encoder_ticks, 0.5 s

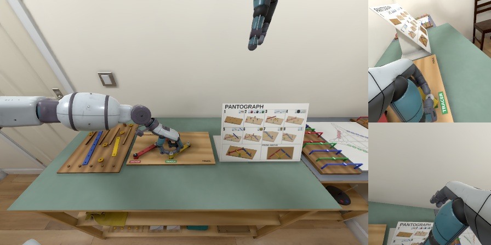R joints 138 29 -74 101 77 -105 74, 689 -14 528, 0 0 -100, 99 -11 0, 119, tips 21 -14 152, 30 130 154, 6 130 155. L joints 116 72 -109 120 104 -41 -19, 552 228 46, -19 -10 -98, -52 85 2, 3, tips 25 -41 134, 27 -74 135, 8 -54 85. Torso joints 452. Base. Camera 210 30 569, 72 27 -63, 35 -94 0
3617,2380,1209,3200,2929,856,2887,119,21,-14,152,30,130,154,6,130,155,3364,2866,809,3408,3234,1581,1835,3,25,-41,134,27,-74,135,8,-54,85,452,0,0,2048

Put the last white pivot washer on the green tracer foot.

3618,2381,1209,3201,2929,856,2888,119,21,-14,152,30,130,154,6,130,155,3346,2862,807,3401,3226,1596,1827,0,25,-44,132,28,-71,134,8,-54,85,452,0,0,2048
